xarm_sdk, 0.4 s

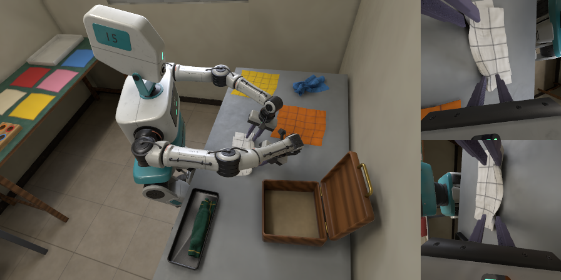R 451 -152 39, -63 20 -75, 72 -22 -66, 28. L 469 5 42, -37 11 -92, -88 28 39, 28. Base. Camera 380 -800 1052, -9 63 -77, 99 -3 -15
right.set_servo_cartesian([451.2, -152.3, 39.4, -138.8, -0.2, 72.8])
right.set_gripper_position(189)
left.set_servo_cartesian([469.3, 4.9, 41.9, 157.1, -0.3, -107.5])
left.set_gripper_position(185)
base.move(0.0, 0.0, 0.0)

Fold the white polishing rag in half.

right.set_servo_cartesian([455.4, -154.3, 58.5, -144.9, 0.0, 72.8])
right.set_gripper_position(215)
left.set_servo_cartesian([473.4, 4.4, 66.6, 160.4, -0.2, -107.5])
left.set_gripper_position(218)
